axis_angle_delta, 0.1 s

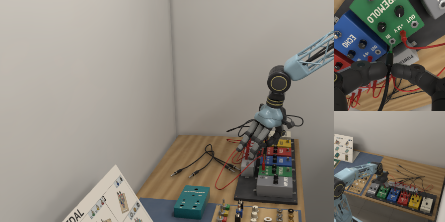R 548 -34 137, 19 -13 -97, 58 81 0, 4, tips 0 -15 159, 30 95 176, 0 12 160, -30 103 173. Base. Camera 241 1500 722, 41 -87 -27, -91 -41 -5

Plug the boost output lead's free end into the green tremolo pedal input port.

position: 0.0 0.0 -0.2; rotation: 0.49 -0.71 0.52 0.1; gripper: 0.0; thumb: 0.0 1.3 -0.8; middle: 0.0 -2.0 -1.3; ring: 0.0 0.5 -0.3
base: 0.0 0.0 0.0
